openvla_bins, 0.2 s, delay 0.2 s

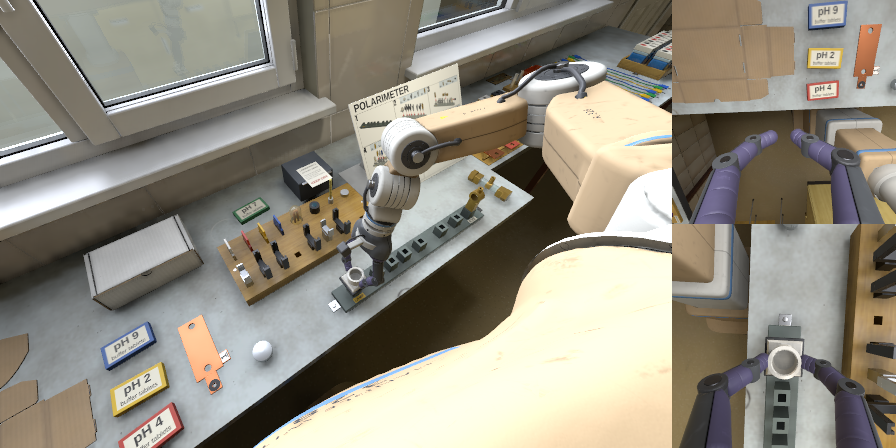R 44 110 629, -21 72 66, -58 -64 50, 31, tips 0 -23 145, 0 24 146. L -418 295 281, 1 63 77, 82 -45 36, 14, tips 0 16 146, 0 -15 147. Base. Head -35 51. Camera 652, 0 -62 -78

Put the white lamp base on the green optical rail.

129 131 132 128 128 128 32 128 128 128 128 128 128 128 128 128 128 128 128 29 128 128 128 128 128 128 128 128 128 128 128
